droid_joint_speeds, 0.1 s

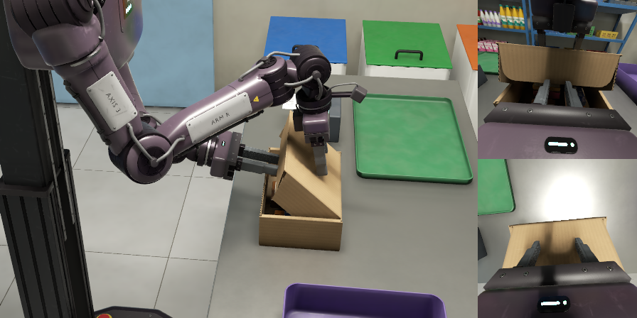R joints 18 -3 -39 90 21 -98 19, 500 3 136, 18 0 -98, -1 -100 0, 70. L joints -16 8 -61 92 62 4 6, 400 2 116, 98 0 -17, 0 -100 0, 30. Torso joints 891. Base. Camera 456 -1210 944, -9 83 -56, 99 10 0

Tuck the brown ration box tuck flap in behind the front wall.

[-0.09, 0.05, -0.06, 0.08, 0.02, 0.03, 0.04, 0.36, -0.04, -0.04, 0.00, -0.19, 0.01, 0.13, 0.12, 0.73, 0.000, 0.000, 0.000, 0.00]
